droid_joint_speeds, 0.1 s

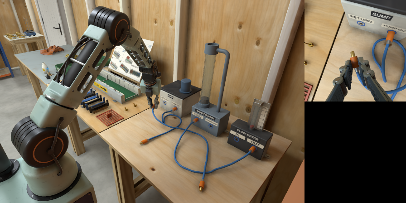R joints -5 43 17 93 -12 26 -8, 623 213 95, 29 19 -94, 55 -84 0, 17. Torso joints 377. Base. Camera -15 -490 670, 58 64 -50, 74 -67 -2

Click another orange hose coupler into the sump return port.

[-0.54, 0.14, -0.50, -0.28, 0.04, 0.04, 0.81, 1.00, 0.000, 0.000, 0.000, 0.00]
